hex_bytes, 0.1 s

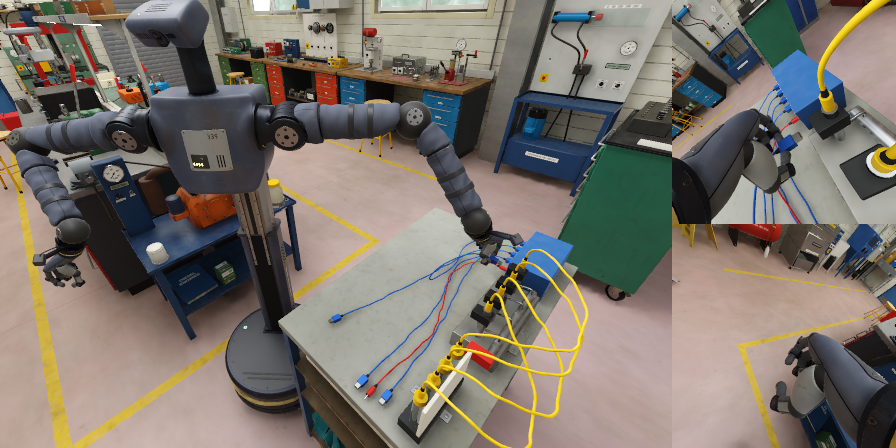R -857 685 658, 3 99 -11, -99 4 10, 17, tips 17 25 106, 17 69 108, 6 43 74, -10 40 66, -21 40 59. L 448 678 708, 6 100 -7, -75 0 -66, 4, tips 19 -34 106, 18 -63 108, 6 -45 63, -10 -42 56, -22 -42 51. Base. Camera 807, -3 59 81, 100 4 0

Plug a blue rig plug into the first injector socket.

800800800800800800D388008008008008008008008008008008008008008008008127FB80D800800800FFF800800800800800800800800800800800800800800800800800800
